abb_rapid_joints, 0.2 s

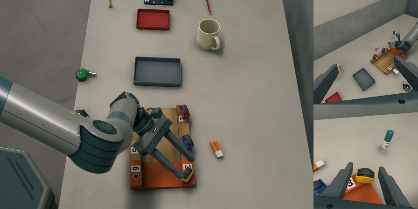R joints 74 62 -117 103 -157 88 134, 563 -618 92, 32 -76 -57, -92 -40 1, 58. L joints 74 28 -40 114 -97 77 9, 604 -13 538, 30 -78 -54, -93 -37 1, 128. Torso joints 833. Camera 52 -1121 1392, 36 46 -81, 81 -58 3
T_ROB_R: MoveAbsJ [74.2,61.8,-116.9,103.4,-157.5,87.8,134.1], vmax, fine, tool0;
T_ROB_R: g_MoveTo 57.9;
T_ROB_L: MoveAbsJ [74.2,28.5,-40.5,114.1,-96.9,77.1,9.5], vmax, fine, tool0;
T_ROB_L: g_MoveTo 128.0;
Set_torso [833.4];

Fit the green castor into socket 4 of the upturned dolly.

T_ROB_R: MoveAbsJ [78.1,60.0,-118.7,107.8,-154.4,90.6,124.4], vmax, fine, tool0;
T_ROB_L: MoveAbsJ [74.0,28.5,-40.5,114.1,-96.9,77.0,9.3], vmax, fine, tool0;
Set_torso [834.9];
